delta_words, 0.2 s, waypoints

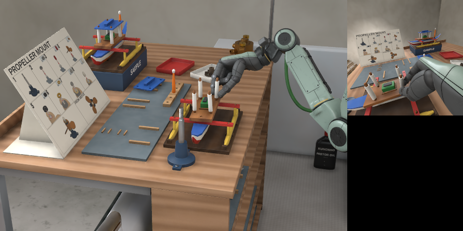R 137 690 1657, -49 74 -46, -72 -4 70, 0, tips 20 44 149, 22 69 150, 8 54 76, -13 51 68. Base. Camera 804, 0 42 91, 100 1 0

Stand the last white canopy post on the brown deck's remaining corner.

R right 2 down 5 away 1 tipaway 1 tipright 2 open 1t501513496i502488496m500499500r500499500 B500500500
